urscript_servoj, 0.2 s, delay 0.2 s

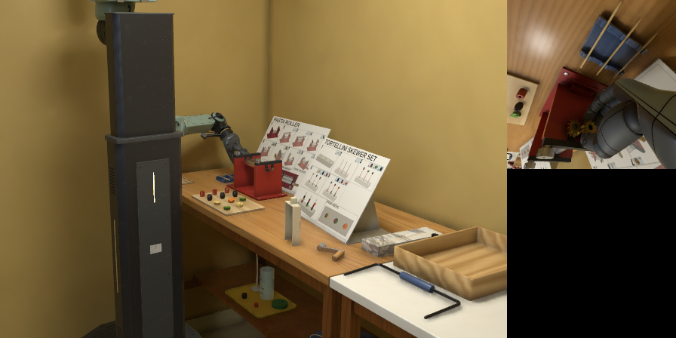R joints 74 24 63 -54 -94 -58, 0 -526 957, -99 10 -3, -1 -36 -93, 19, tips 19 37 148, 31 76 150, 8 76 149, -13 52 67. Torso joints 776. Base. Camera -2118 967 1523, 79 -57 -23, -59 -81 1
servoj([1.2951, 0.4270, 1.1045, -0.9434, -1.6320, -1.0162])
rq_move(212)
set_thumb([0.019, 0.037, 0.148])
set_index([0.031, 0.076, 0.150])
set_middle([0.008, 0.076, 0.149])
set_ring([-0.013, 0.052, 0.067])
set_torso([0.776])
set_base([0.000, 0.000, 0.0000])

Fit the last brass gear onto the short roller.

servoj([1.3126, 0.4215, 1.1123, -0.9442, -1.6267, -1.0388])
rq_move(245)
set_thumb([0.024, 0.073, 0.132])
set_index([0.028, 0.056, 0.142])
set_middle([0.007, 0.059, 0.141])
set_base([0.000, 0.000, 0.0003])
